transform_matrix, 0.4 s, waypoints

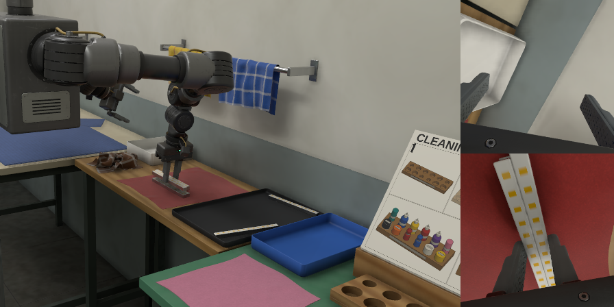R 483 -57 41, -1 18 -98, -100 0 1, 27. L 554 346 197, 86 10 -50, 46 23 85, 110. Base. Camera -409 -1453 598, 61 75 -27, 78 -62 5
right matrix: 0.002 -1.000 -0.012 0.483 -0.984 -0.004 0.178 -0.057 -0.178 0.011 -0.984 0.041; gripper: 0.027
left matrix: -0.201 0.465 0.862 0.554 0.968 0.231 0.101 0.346 -0.153 0.855 -0.496 0.197; gripper: 0.110
base: 0.000 0.000 0.000

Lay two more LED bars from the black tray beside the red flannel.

right matrix: 0.001 -1.000 -0.011 0.483 -0.984 -0.003 0.178 -0.057 -0.178 0.011 -0.984 0.039; gripper: 0.022
left matrix: -0.201 0.465 0.863 0.553 0.968 0.232 0.100 0.346 -0.153 0.855 -0.496 0.197
